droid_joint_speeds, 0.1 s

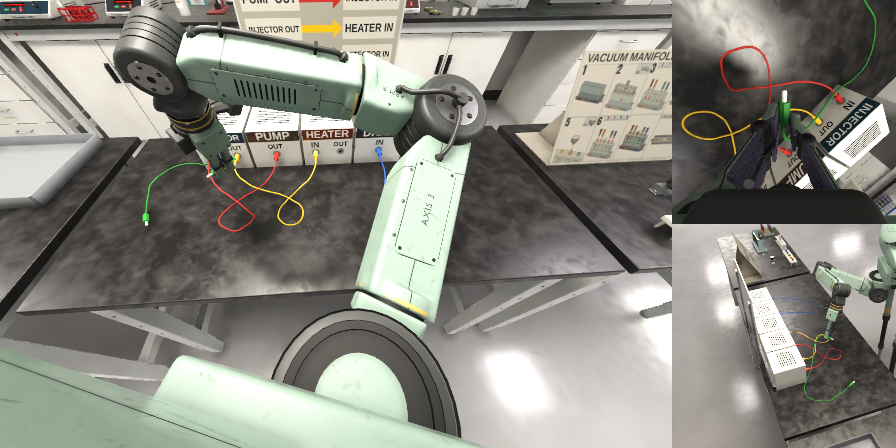R joints 14 110 -69 114 96 -89 -47, 564 364 936, 30 26 -92, 41 83 37, 12. Torso joints 530. Base. Head 14 53. Camera 228 18 1252, 59 14 -79, 24 -97 0

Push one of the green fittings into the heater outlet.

[0.64, -0.07, 0.26, 0.35, 0.01, 0.05, 1.32, 1.00, 0.001, 0.000, 0.000, 0.00, 0.00, 0.00]
